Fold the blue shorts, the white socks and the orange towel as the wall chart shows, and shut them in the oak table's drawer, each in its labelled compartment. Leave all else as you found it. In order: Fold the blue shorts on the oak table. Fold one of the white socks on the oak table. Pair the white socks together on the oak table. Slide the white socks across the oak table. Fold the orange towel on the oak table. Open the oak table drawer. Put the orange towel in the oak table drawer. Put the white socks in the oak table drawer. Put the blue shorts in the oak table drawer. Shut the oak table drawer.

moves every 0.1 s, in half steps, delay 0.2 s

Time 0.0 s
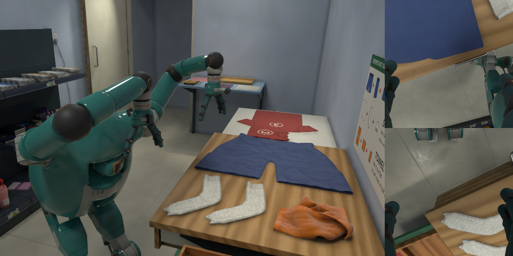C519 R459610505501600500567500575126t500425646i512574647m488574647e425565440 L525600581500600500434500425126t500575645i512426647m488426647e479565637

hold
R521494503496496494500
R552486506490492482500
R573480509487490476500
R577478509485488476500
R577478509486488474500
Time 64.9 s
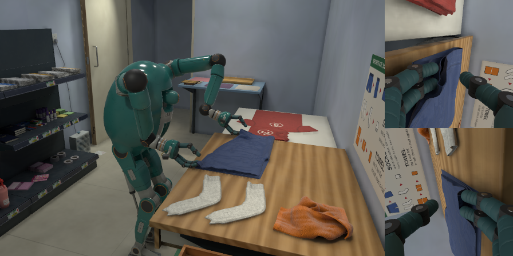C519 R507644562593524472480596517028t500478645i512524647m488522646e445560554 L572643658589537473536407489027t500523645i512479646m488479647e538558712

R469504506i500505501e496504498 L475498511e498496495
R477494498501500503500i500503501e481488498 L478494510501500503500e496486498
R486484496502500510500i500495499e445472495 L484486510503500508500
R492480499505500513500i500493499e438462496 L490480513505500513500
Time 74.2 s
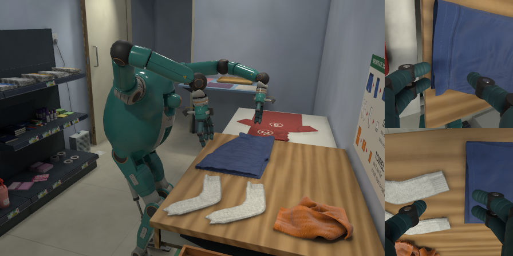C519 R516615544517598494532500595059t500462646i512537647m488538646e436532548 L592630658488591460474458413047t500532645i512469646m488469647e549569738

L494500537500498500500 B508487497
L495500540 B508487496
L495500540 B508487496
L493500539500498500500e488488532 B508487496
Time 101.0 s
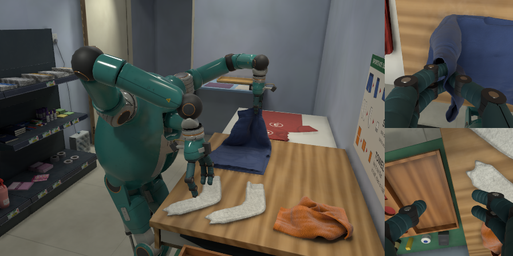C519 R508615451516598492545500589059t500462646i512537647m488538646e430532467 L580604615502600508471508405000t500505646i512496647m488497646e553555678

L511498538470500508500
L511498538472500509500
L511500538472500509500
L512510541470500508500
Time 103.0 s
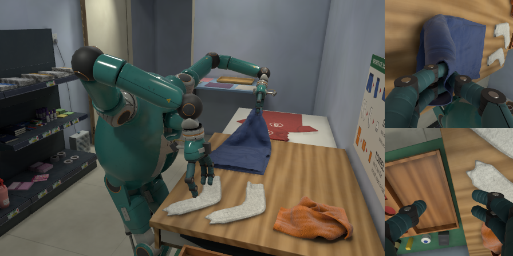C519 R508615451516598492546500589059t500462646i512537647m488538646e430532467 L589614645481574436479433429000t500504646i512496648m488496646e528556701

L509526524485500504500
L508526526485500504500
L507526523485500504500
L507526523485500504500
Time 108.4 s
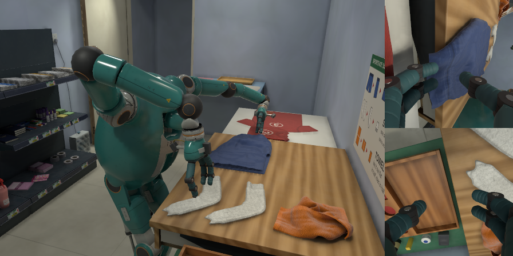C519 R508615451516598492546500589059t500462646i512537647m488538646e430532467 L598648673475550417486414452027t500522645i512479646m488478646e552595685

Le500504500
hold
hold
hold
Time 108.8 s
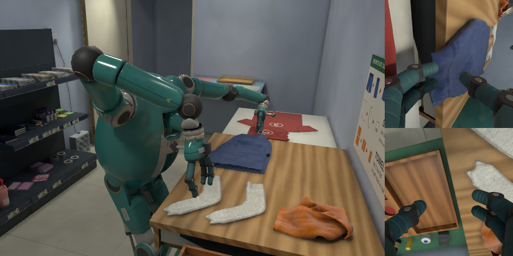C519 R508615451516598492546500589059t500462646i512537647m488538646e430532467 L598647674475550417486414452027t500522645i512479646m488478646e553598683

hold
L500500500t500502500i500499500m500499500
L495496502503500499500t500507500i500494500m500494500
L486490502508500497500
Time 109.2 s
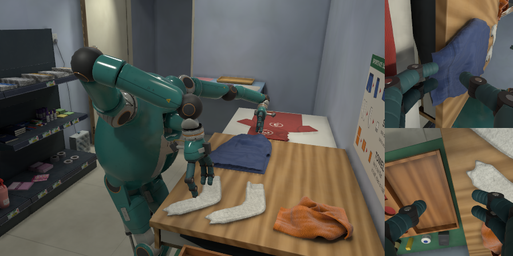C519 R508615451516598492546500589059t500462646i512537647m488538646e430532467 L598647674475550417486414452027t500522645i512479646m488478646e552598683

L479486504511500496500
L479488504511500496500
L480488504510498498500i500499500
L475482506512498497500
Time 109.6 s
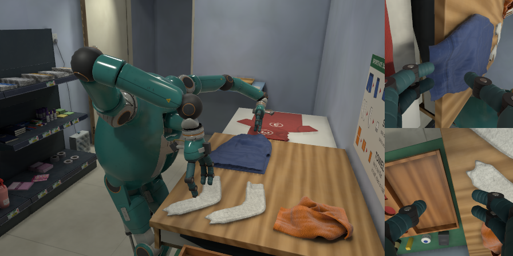C519 R508615451516598492546500589059t500462646i512537647m488538646e430532467 L595645674476555420484417447039t500529645i512473647m488473646e548585691

L464474508520500494500
L452468509526500492500
L448468509526500492500
L460476506520500494500
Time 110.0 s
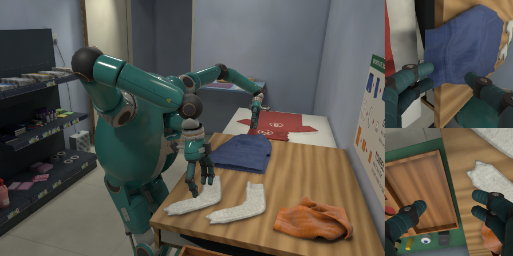C519 R508615451516598492546500589059t500462646i512537647m488538646e430532467 L589641676479565427481424437039t500529645i512472647m488473646e539571698

L482488501
hold
hold
L500500500
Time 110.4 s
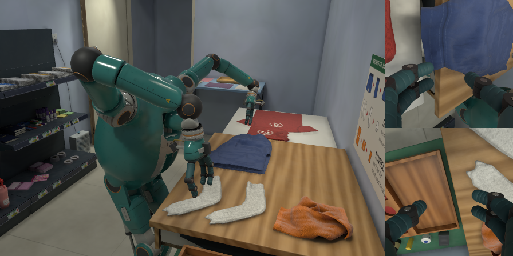C519 R508615451516598492546500589059t500462646i512537647m488538646e430532467 L583637677482574436479433429039t500529645i512472647m488473646e528558702

hold
hold
L499500497 B500501500
L501500494 B499502501
L501500494 B499503501
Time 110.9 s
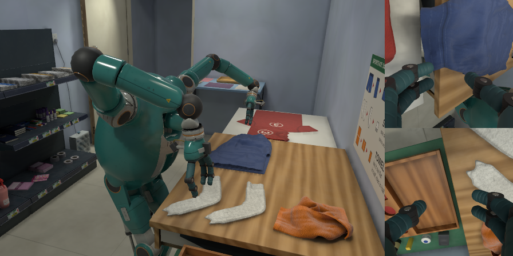C519 R508615451516598492546500589059t500462646i512537647m488538646e430532467 L583637677481574436479433429039t500529645i512472647m488473646e528558702

L499502493500502500500 B499504501
L500500491 B499504501
L501500487 B499505501
L499500487 B499505501
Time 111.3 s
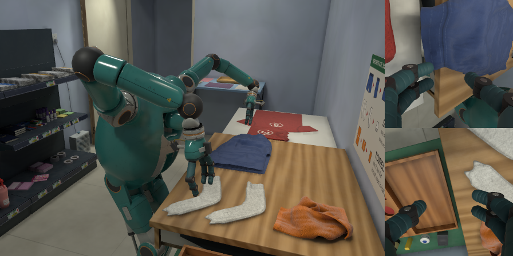C519 R509615452516598492545500589059t500462646i512537647m488538646e430532468 L583637678481574436479433429039t500529645i512472647m488473646e528558703

L499500487 B499506502
L498500484 B499506502
L499500482 B498507502
L500500480500502500500 B498508502
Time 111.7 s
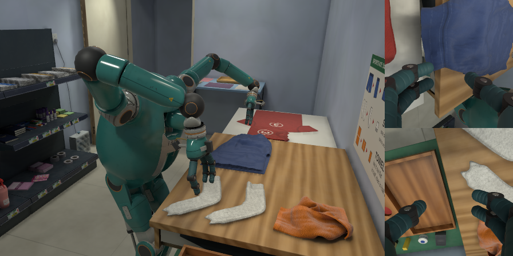C519 R510615455516598492545500589059t500462646i512537647m488538646e431532471 L583637677481574436479433429039t500529645i512472647m488473646e528557706

L498500479 B498509502
L498500479 B498509502
L499500478 B498509503
L498500475 B497510503
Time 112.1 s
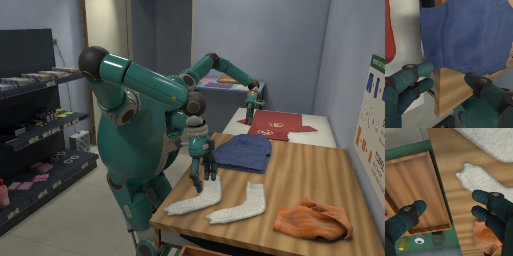C519 R511615458516598492544500590059t500462646i512537647m488538646e433532474 L583637677481574436478433429039t500529645i512472647m488473646e528557710

L497500472500502500500 B497511503
L499500473 B497511503
L499502473 B497512503
L498500471500502500500 B497512503
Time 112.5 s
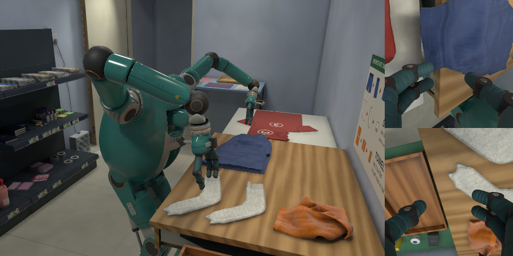C519 R513615463516598492544500590059t500462646i512537647m488538646e435532478 L583637677481574436479433429039t500529645i512472647m488473646e528557715

L499500469 B497513504
L497500468 B497513504
L498500466500502500500 B497514504
L498500466 B497514504
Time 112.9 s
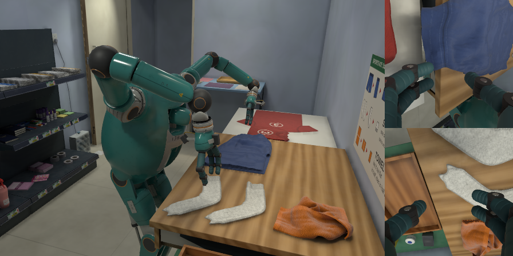C519 R516615469516598492543500590059t500462646i512537647m488538646e437532483 L583637678481574436478433429039t500529645i512472647m488473646e528557720

L499500464 B497514504
L499500464 B497515504
L499500464500502500500 B496515504
L499500464 B496515504
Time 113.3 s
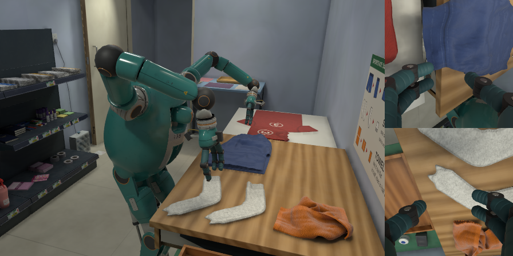C519 R519615476516598493542500591059t500462646i512537647m488538646e440532489 L583637678481574436479433429039t500529645i512472647m488473646e529557727

L498500462500502500500 B496516504
L498500460500502500500 B496516504
L498502460 B496516504
L498500462500502500500 B496516505
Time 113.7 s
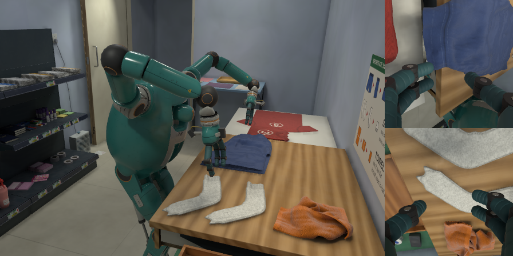C519 R522615483516598493541500591059t500462646i512537647m488538646e442532495 L583637678481574436479433429039t500529645i512472647m488473646e530558734

L497498459 B496517505
L497500459500502500500 B496517505
L497502459 B496517504
L498502460500502500500 B496517505
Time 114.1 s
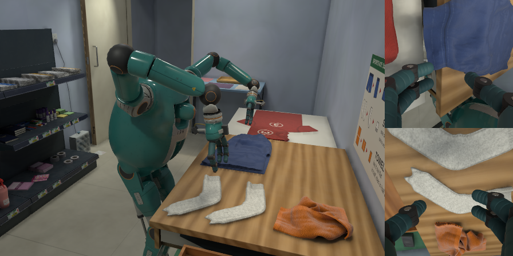C519 R525615491516598493539500592059t500462646i512537647m488538646e445532502 L583637678481574436479433429039t500529645i512472647m488473646e532559741

L497498457500502500500 B496517505
L497500459 B496517505
L497500457500502500500 B496518504
L499500458 B496518504
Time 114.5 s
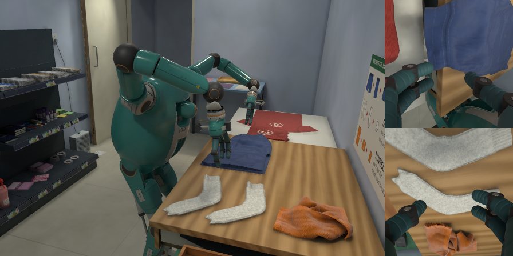C519 R528615500516598493538500593059t500462646i512537647m488538646e448532509 L583637678481574436479433429039t500529645i512472647m488473646e534561749

L499500458500502500500 B496517505
L497500459500502500500e518504489 B496517505
L496500456 B496517505
L497500457500502500500 B495517505
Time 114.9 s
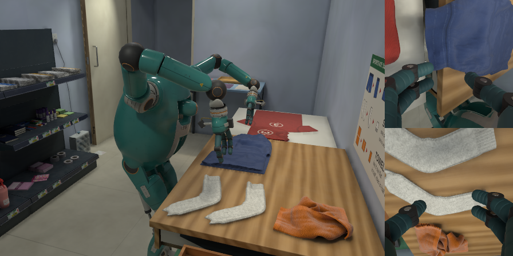C519 R531615507516598493537500593059t500462646i512537647m488538646e451532517 L584637678481574436479433429039t500529645i512472647m488473646e537564756

L498502460 B495517505
L498500462500502500500 B496517504
L497500459 B496517504
L499500458500502500500 B496517505
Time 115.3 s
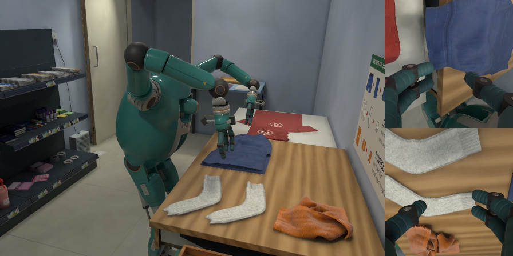C519 R534615517516598494535500594059t500462646i512537647m488538646e454532524 L583637679481574436479433429039t500529645i512472647m488473646e541565762

L498498460 B496517505
L498500462498502499500 B496516504
L497502463 B496516504
L498500462500502500500 B497515504
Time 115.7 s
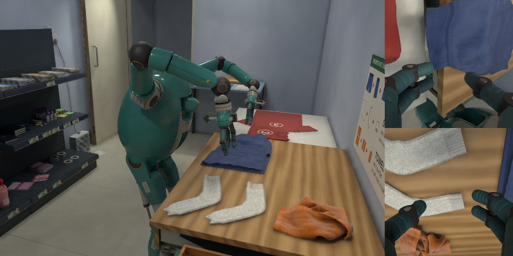C519 R536615525517598494534500594059t500462646i512537647m488538646e456532532 L583637679481574436479433429039t500529645i512472647m488473646e545568768

L499498462 B497515504
L499500464500502500500 B496515504
L497500463500502500500 B496515504
L497500468 B497514504
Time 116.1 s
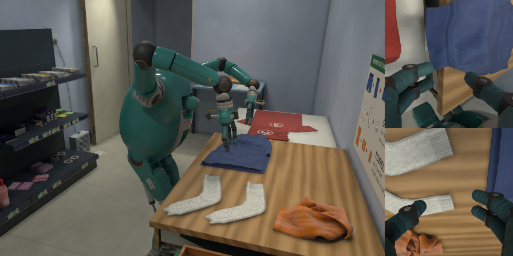C519 R539615533517598494533500594059t500462646i512537647m488538646e459532538 L584637679481574436479433429039t500529645i512472647m488473646e549570772

L498500466500502500500 B497514504
L500502467 B497513504
L499500469e518500480 B497513504
L498500471 B497513504
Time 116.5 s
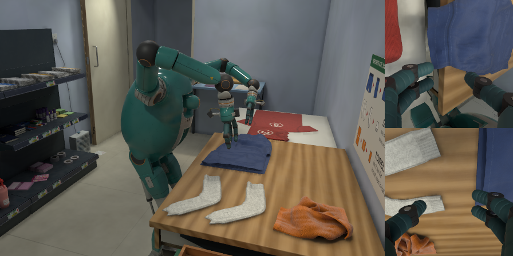C519 R540615540517598494532500595059t500462646i512537647m488538646e461532545 L583637679481574436479433429039t500529645i512472647m488473646e552572776

L500500471500502500500 B497512503
L499502473 B497511503
L499498473 B497511503
L499500473 B498511503
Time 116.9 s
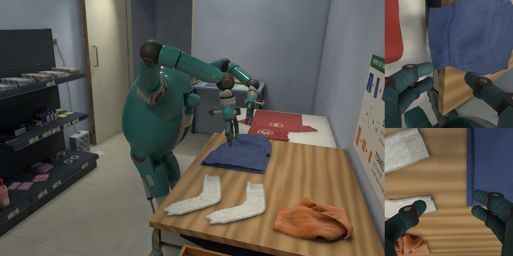C519 R543615547517598495531500595059t500462646i512537647m488538646e463532551 L583637680481574436479433429039t500529645i512472647m488473646e555573778

L497500477 B498510502
L499500478500502500500 B498509502
L499500478 B498508503
L500500480 B498508503
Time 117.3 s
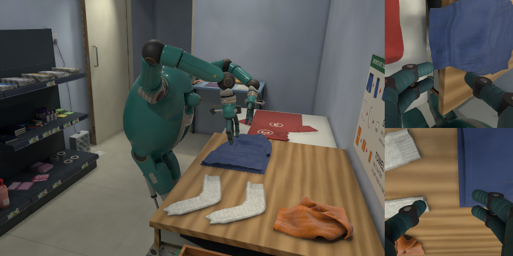C519 R544615552517598495530500595059t500462646i512537647m488538646e464532555 L584637680481574436479433429039t500529645i512472647m488473646e558574780

L499500482 B498508502
L498500484 B498507501
L498500484 B498506502
L499500487500502500500 B499506502
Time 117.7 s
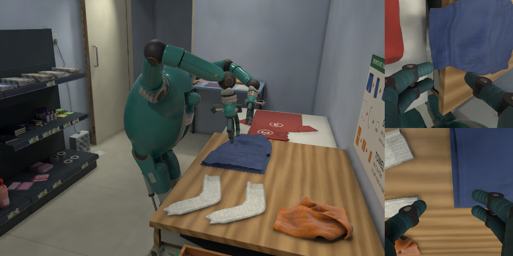C519 R545615556517598495529500596059t500462646i512537647m488538646e465532559 L584637680481574436479433429039t500529645i512472647m488473646e559574782

L499500488 B499505501
L500500489 B499504501
L500500491 B499503501
L499498493 B499503501
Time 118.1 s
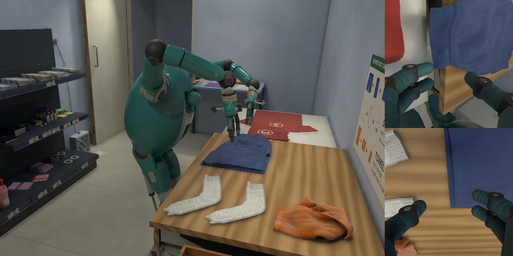C519 R546615559517598495529500596059t500462646i512537647m488538646e466532561 L583637680481574436479433429039t500529645i512472647m488473646e561575783

L501500494 B499503501
L500500496
hold
hold
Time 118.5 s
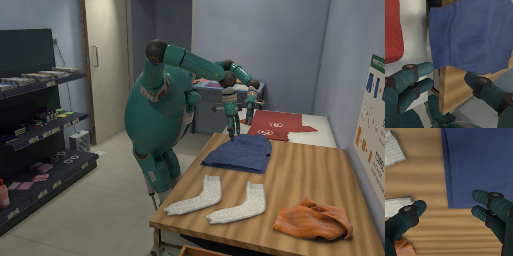C519 R546615561517598495529500596059t500462646i512537647m488538646e466532563 L583637680481574436479433429039t500529645i512472647m488473646e561575783

hold
L500500500
hold
hold
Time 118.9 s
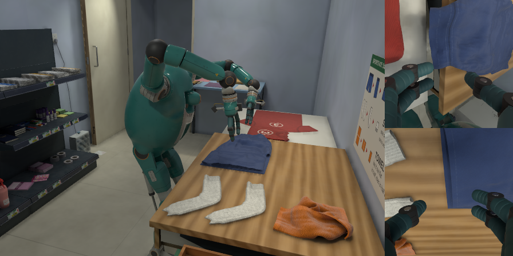C519 R546615561517598495529500596059t500462646i512537647m488538646e466532563 L583637680481574436479433429039t500529645i512472647m488473646e561575783

hold
L491512500496486500500
L484524502491472500500t500495499i500504499m500504499
L479530502487468499500t500497500i500502500m500502500
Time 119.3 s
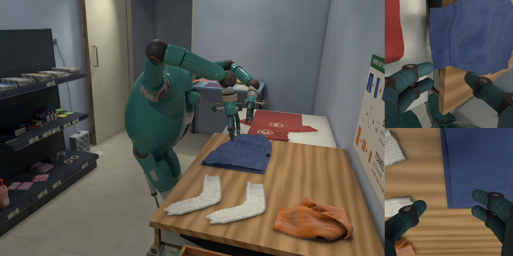C519 R546615561517598495529500596059t500462646i512537647m488538646e466532563 L583637680482574435480433429039t500529645i512472647m488473646e561575783

L480528500487468499500t500494499i500505499m500504499
L480526500489468500500t500501501i500500501m500499501
L483524499489470500500t500501501m500499501
L485520500491476500500
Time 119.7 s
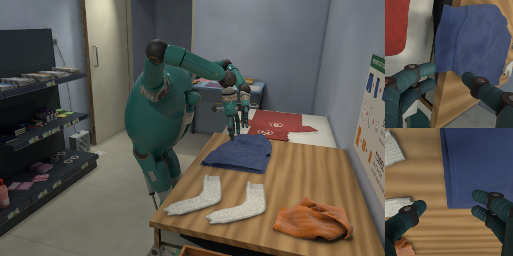C519 R546615561517598495528500596059t500462646i512537647m488538646e466532563 L580643680498568427496427432032t500524645i512476646m488476646e557575788

L485516500493480501500
L486516498493482501500
L487516499494482499500
L487522501492478499500e475576526
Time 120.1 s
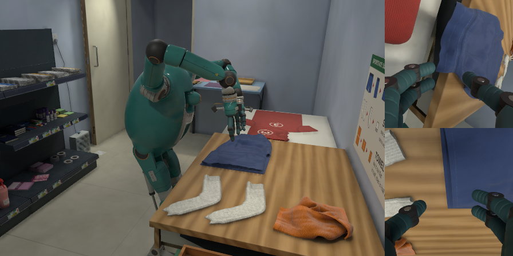C519 R546615561517598495528500596059t500462646i512537647m488538646e466532563 L576647679511563423507423437035t500526646i512474647m488474647e556575790

L485524500489472500500e467592525
L489524500492478499500
L498524499496490498500
L503526499
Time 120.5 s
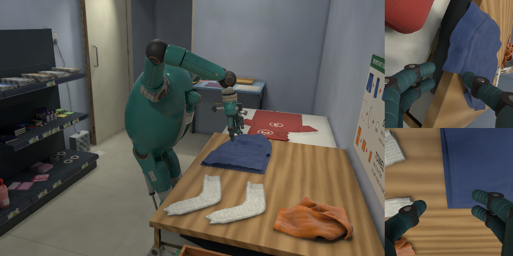C519 R546615561517598495528500596059t500462646i512537647m488538646e466532563 L573651679524558422518419444035t500526646i512474647m488474647e551590795

L503526499e493528501
L502516490e495530496
L506506483e503526488
L509500475e510520483
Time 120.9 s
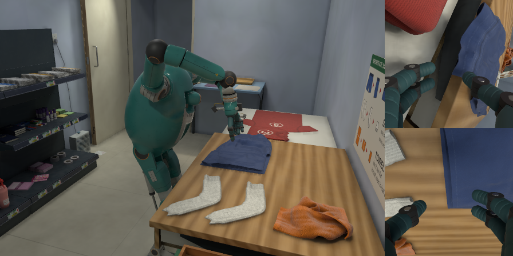C519 R546615561517598495528500596059t500462646i512537647m488538646e466532563 L573657679526558422518418445035t500526646i512474647m488474647e548599796

L509502475e511520481
L509498475e511516481
L509500475e513514482
L509500475
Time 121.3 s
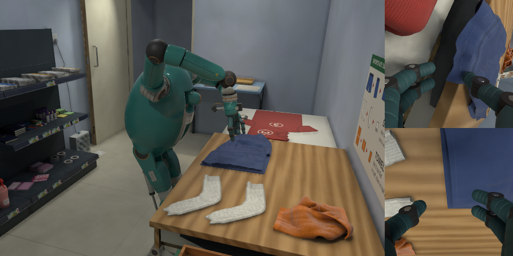C519 R546615561517598495529500596059t500462646i512537647m488538646e466532563 L575657674526558422518418445035t500526646i512474647m488474647e550604792

L508500477
L505498485
hold
hold
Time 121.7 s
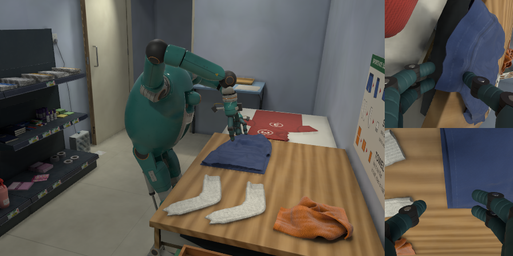C519 R546615561517598495528500596059t500462646i512537647m488538646e466532563 L577657669526558422518418445035t500526646i512474647m488474647e553606788

hold
Lt500494500i500506500m500506500
L501500503
L501498503t500494500i500506500m500506500
L501498503t500494500i500506500m500506500
